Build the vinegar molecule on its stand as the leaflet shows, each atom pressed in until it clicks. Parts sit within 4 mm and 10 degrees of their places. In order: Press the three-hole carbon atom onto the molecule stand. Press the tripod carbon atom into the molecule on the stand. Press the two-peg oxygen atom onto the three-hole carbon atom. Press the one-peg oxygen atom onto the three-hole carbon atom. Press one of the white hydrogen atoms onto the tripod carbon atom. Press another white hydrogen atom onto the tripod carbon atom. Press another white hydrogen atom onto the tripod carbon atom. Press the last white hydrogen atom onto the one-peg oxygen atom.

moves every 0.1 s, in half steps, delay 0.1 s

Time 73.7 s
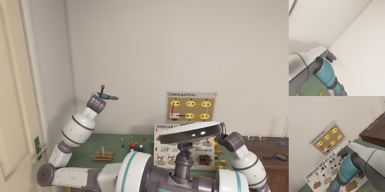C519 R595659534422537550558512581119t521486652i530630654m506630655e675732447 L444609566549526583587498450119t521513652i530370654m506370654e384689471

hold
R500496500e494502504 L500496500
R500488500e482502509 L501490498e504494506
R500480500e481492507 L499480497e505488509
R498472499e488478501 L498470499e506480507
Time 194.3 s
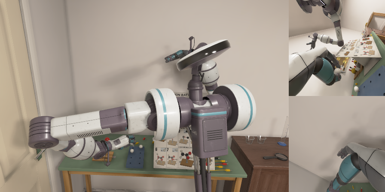C519 R546554617407538501506512599119t521486652i530630654m506630655e641636598 L481688553542548577428570496015t521460653i534423654m509425654e401605437

L447488480497480466500
L445490481496480467500
L445494481496480467500
L445498481497480466500
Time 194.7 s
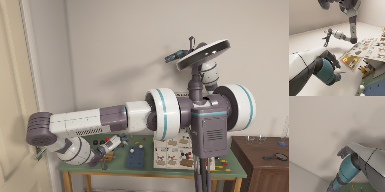C519 R546554617407538501506512599119t521486652i530630654m506630655e641636598 L469684549542540581449585484015t521460653i534423654m509425654e401601436

L445500481497478466500
L446502482496478467500
L444506484496480467500
L444506484496480467500
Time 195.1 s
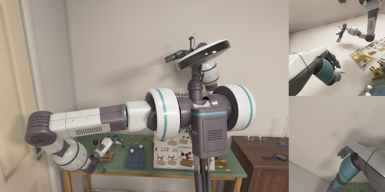C519 R546554617407538501506512599119t521486652i530630654m506630655e641635598 L456684545538533586478594474015t521460653i534423654m509425654e402601435

L445508485496480467500
L445512485496478467500
L446514487497478466500
L446516487497480466500
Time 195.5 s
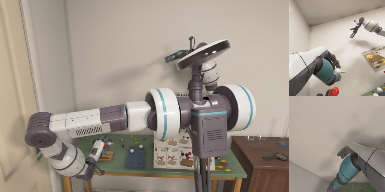C519 R546554617407538501506512599119t521486652i530630654m506630655e641635598 L445685543534528590502595469015t521460653i534423654m509425654e402602434

L446518490496480467500
L447518491496478467500
L448520493494478466500
L447524496494480466500
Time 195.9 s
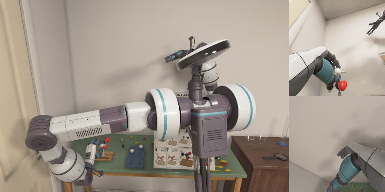C519 R546554617407538501506512599119t521486652i530630654m506630655e641635598 L433688541527524593530590468015t521460653i534423654m509425654e402605434

L448526498496480467500
L451526501496478467500
L454528506494478468500
L456532509494480468500
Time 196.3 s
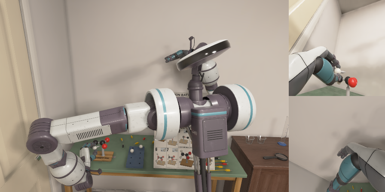C519 R546554617407538501506512599119t521486652i530630654m506630655e641635598 L421693541519522596556578471015t521460653i534423654m509425654e403608434

L462534515494480466500
L466536522494478466500
L474538526494478468500e502528511
L482538531494480468500
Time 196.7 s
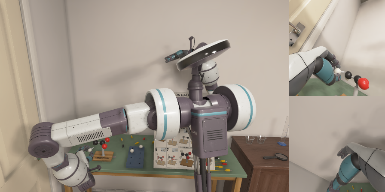C519 R546554617407538501506512599119t521486652i530630654m506630655e641635598 L412700544511522597577560478015t521460653i534423654m509425654e403613434

L491532537494482468500
L499528536494482473500
L504518533494486480500
L506508527497492488500
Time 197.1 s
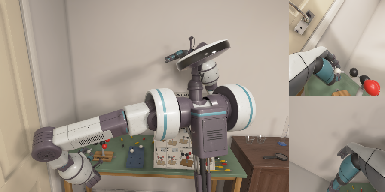C519 R546554617407538501506512599119t521486652i530630654m506630655e641635598 L409708552503525597592538488015t521460653i534423654m509425654e404621436

L505502518498496494500
L504500509t503473490i498514495m499513494
L502498503t502477493i498512496m500511496
hold
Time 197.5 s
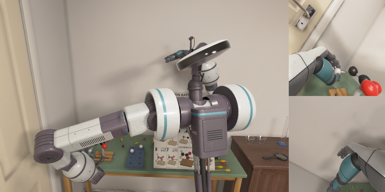C519 R546554617407538501506512599119t521486652i530630654m506630655e641635598 L410709556501525597593534490015t521460653i534423654m509425654e404622437

Lt502477492
L500500500
hold
hold
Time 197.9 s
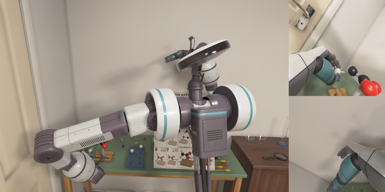C519 R546554617407538501506512599119t521486652i530630654m506630655e641635598 L410709556501526597593534490016t521460653i534423654m509425655e404622437

L501498502500494496500
L505498504500488493500
L512498507501484490500
L512496507502482489500
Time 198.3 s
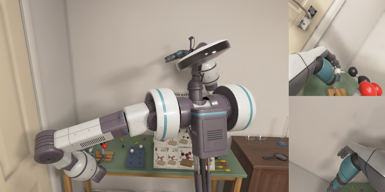C519 R546554617407538501506512599119t521486652i530630654m506630655e641635598 L411708556497526597595531495016t521460653i534423654m509425655e405623437

L508496509502486492500t503475491i497513495m499512494
L504496507501492494500t503477492i497512496m499512495
hold
Lm499511495
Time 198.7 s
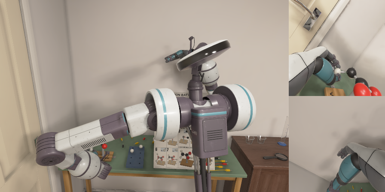C519 R546554617407538501506512599119t521486652i530630654m506630655e641635598 L412707558490525596597525504016t521460653i534423654m509425655e405626438

hold
hold
hold
L501500502
L499500503
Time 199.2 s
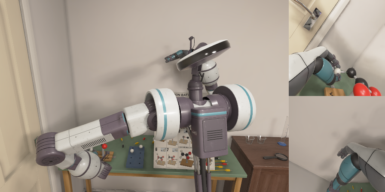C519 R546554617407538501506512599119t521486652i530630654m506630655e641635598 L412707558490525596597525504016t521460653i534423654m508425654e405626438

L500498504501502502500
L502496506
L502496506
L504496507
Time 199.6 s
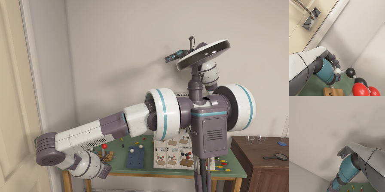C519 R546554617407538501506512599119t521486652i530630654m506630655e641635598 L412707559490525596597526503016t521460653i534423654m508425654e405627438

L503496505
L500496504
hold
L501500502
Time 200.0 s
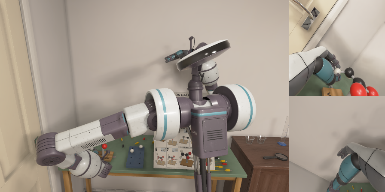C519 R546554617407538501506512599119t521486652i530630654m506630655e641635598 L413706560490525596597526503016t521460653i534423654m508425654e405627438

hold
hold
hold
L501500502
L503498505
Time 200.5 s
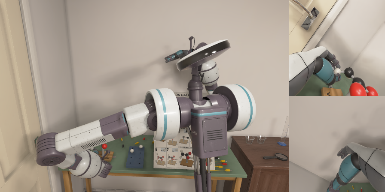C519 R546554617407538501506512599119t521486652i530630654m506630655e641635598 L413706560490525596597526503016t521460653i534423654m508425654e405627438

L510498508
L514500510
L518500512t502475491i498515495m500513495
L519498514t502472490i498518494m500515494
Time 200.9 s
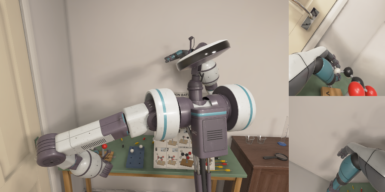C519 R546554617407538501506512599119t521486652i530630654m506630655e641636599 L414706560490525596597526504016t521459653i534422655m508424655e406628439

Lt503470488i497520493m499518492
L513498509t504469487i497519494m499518492
L505498504
L496498500498504501500t504470487
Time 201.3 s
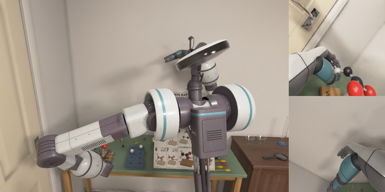C519 R545554616407538501506512599119t521486652i530630654m506630655e641635599 L414706561489524596597526504015t521457652i534421655m508423655e406629439

L492500495
L492502495
L495502496t504471488i497515495m500516493
Lt503476491i497512496m500512495
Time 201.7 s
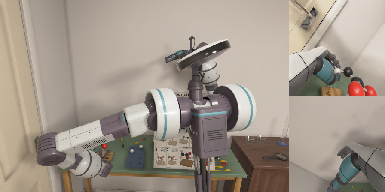C519 R547554617407538501506512599119t521486652i530630654m506630655e642635598 L414706561491525596596526503015t521458653i535422655m508424655e405627439

Lt503472489i497514495m500514494
Lt503469487i497515494m499515493
Lt504467486i497516494m499516492
hold
Lm500516493
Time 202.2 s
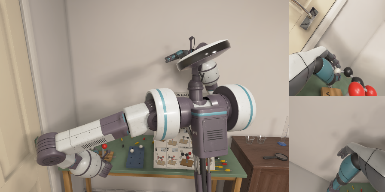C519 R546554617407538501506512599119t521486652i530630654m506630655e641636598 L414706561491525596596526502015t522459653i535422654m509425654e405627438

hold
Lt503475491i497512496m500512495
Lt501491498i499504499m499504499
L496500498t499500500i500499500m499500500
L497500499t500501500m499499500
Li500499500
Lt500500499m500499499
Lt500501499i500497499m500497499
L500500500t499505500i499493500m500493500
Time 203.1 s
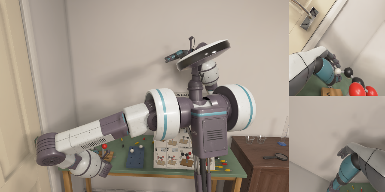C519 R546554617407538501506512599119t521486652i530630654m506630655e641635598 L413706560491525596596526502020t522463653i535421655m508423654e405627438

Lt499506500m501494500
Li499497500
Lt500502500i500501500
Lt500502500i499500500m500498500
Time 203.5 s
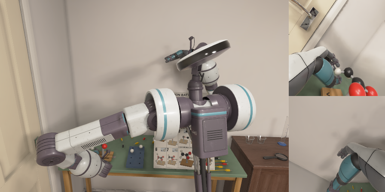C519 R546554617407538501506512599119t521486652i530630654m506630655e641635598 L413706560491525596596526503032t521468653i534415654m509417654e405627438

L500500496t500503500i500498500m500496500
L500500488
L500498478
L499496469
L498494463501502502500
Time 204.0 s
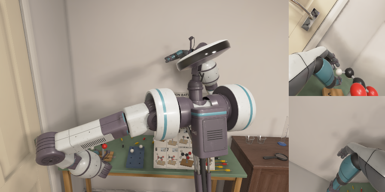C519 R546554617407538501506512599119t521486652i530630654m506630655e641635598 L413706558491525596596526502037t521471653i534413654m509413654e405625438

L500492460502504506500
L503490460501506513500
L504486466501510516500
L504492481500508512500
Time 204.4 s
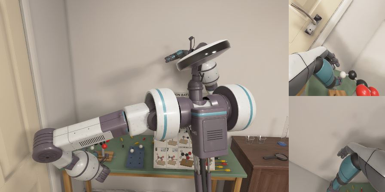C519 R546554617407538501506512599119t521486652i530630654m506630655e641636598 L413704548492524597594533499038t521471653i534413654m509413654e404618435

L501498494
hold
hold
hold
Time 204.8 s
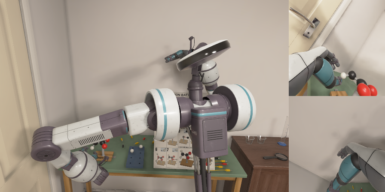C519 R546554617407538501506512599119t521486652i530630654m506630655e641636598 L414703547494524597593536497038t521471653i534413654m509413654e404618435

hold
L508488490500508514500
L515478483501516528500
L524476485502518532500
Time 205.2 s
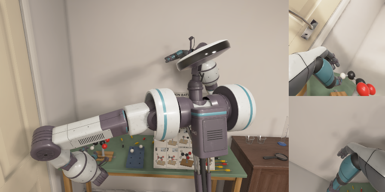C519 R546554617407538501506512599119t521486652i530630654m506630655e641635598 L415700545497523597589545492038t521471653i534413654m509413654e404616434

L531478492502520532500
L532480498502520532500
L534482504503520534500
L536482508503520534500
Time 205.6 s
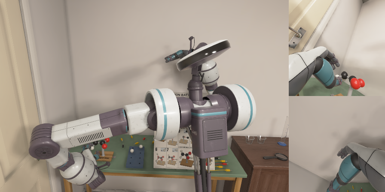C519 R546554617407538501506512599119t521486652i530630654m506630655e641635598 L422696544504522597575564482038t521471653i534413654m509413654e403614434

L537482509502520532500
L537484509502520532500
L538486511502522532500
L538488514502522532500
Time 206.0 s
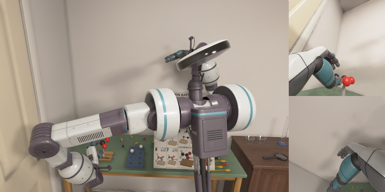C519 R546554617407538501506512599119t521486652i530630654m506630655e641635598 L430693546512523597554580474038t521471653i534413654m509413654e403613434

L537488517502520532500
L537488517502520532500
L538490518500520533500
L538492518500522533500
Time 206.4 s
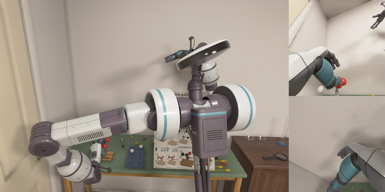C519 R546554617407538501506512599119t521486652i530630654m506630655e641635598 L439690549520526595528591469038t521471653i534413654m509413654e403612435

L538492518502522532500
L538492518502520532500
L539492520502520532500
L539494520500522533500
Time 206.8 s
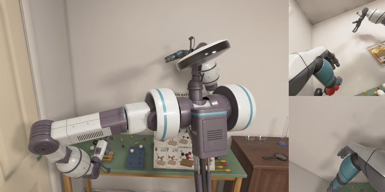C519 R546554617407538501506512599119t521486652i530630654m506630655e641635598 L448689553526530592500595469038t521471653i534413654m509413654e402611435

L537496521500522533500
L537496521500520533500
L537498521500520533500
L537500521499520532500
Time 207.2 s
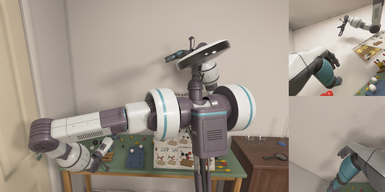C519 R546554617407538501506512599119t521486652i530630654m506630655e641635598 L457688557531537588471592472038t521471653i534413654m509413654e402609436

L538500523499520532500
L538502523500520533500
L537506524500520533500
L537508524500520533500
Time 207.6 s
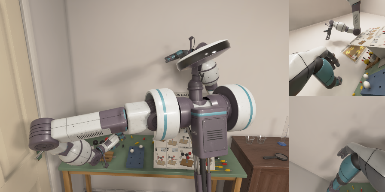C519 R546554617407538501506512599119t521486652i530630654m506630655e641635598 L465689561533544584446581478038t521471653i534413654m509413654e402608437

L537510524500522533500
L535514521499522532500
L533518522499520532500
L530520521500520533500
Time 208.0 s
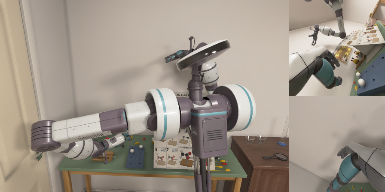C519 R546554617407538501506512599119t521486652i530630654m506630655e641635598 L473693566533551579425565489038t521471653i534413654m509413654e402611439

L528524518500520533500e499516524
L524528515500520533500
L520532516499518532500
L516538514500516529500
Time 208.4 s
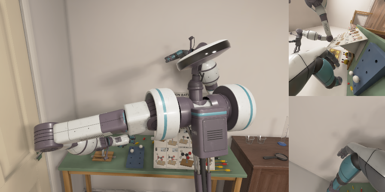C519 R546554617407538501506512599119t521486652i530630654m506630655e641635598 L479700570530559575409542503038t521471653i534413654m509413654e402617445

L513538513500516526500
L508536512500512522500
L504532509498508516500
L502524506
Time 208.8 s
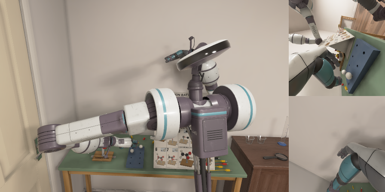C519 R546554617407538501506512599119t521486652i530630654m506630655e641635598 L481707573527563573405528511038t521471653i534413654m509413654e402621450

L502514503
L503508501
hold
hold
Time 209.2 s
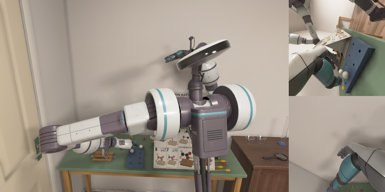C519 R546554617407538501506512599119t521486652i530630654m506630655e641635598 L481710573526564572404526512038t521471653i534413654m509413654e402623452

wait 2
L501502502501500502500
L502508503499498503500
L503514505499496503500
L503518508500494504500
L503520508500494504500
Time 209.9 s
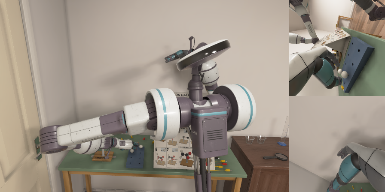C519 R546554617407538501506512599119t521486652i530630654m506630655e641635598 L481712574524564573403524510038t521471653i534413654m509413654e403624453

L504518509499496503500
L504518509
L503518508
L502518506
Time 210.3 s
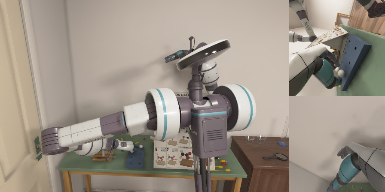C519 R546554617407538501506512599119t521486652i530630654m506630655e641635598 L482716576521565573403522508038t521471653i534413654m509413654e403627454

L503514508
L502512506
L500508504
hold
